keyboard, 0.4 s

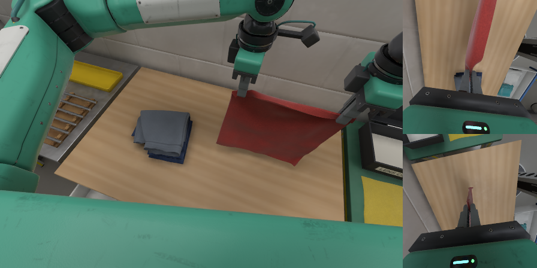R 310 329 257, 1 100 1, -34 1 -94, 4. L 100 329 339, 0 100 1, -34 1 -94, 5. Base. Head 5 57. Camera 1438, 0 84 54, 100 0 0

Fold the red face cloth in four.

R> x4 L> x5
